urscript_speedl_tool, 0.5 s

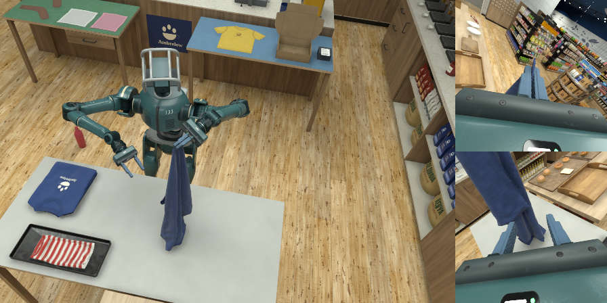R -341 1372 1049, 63 40 -66, -73 2 -69, 54. L -127 1061 950, -67 7 -74, -71 -37 60, 3. Base. Camera 2618, 5 75 66, 100 -7 0

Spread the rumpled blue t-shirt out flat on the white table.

speedl(in_tool([-0.057, -0.009, -0.096, 0.29, 0.34, -0.13]), a=5) # right
rq_move(122) # right
speedl(in_tool([0.049, 0.042, 0.006, 0.00, 0.00, 0.00]), a=5) # left
rq_move(255) # left
set_base([0.000, 0.000, 0.000])
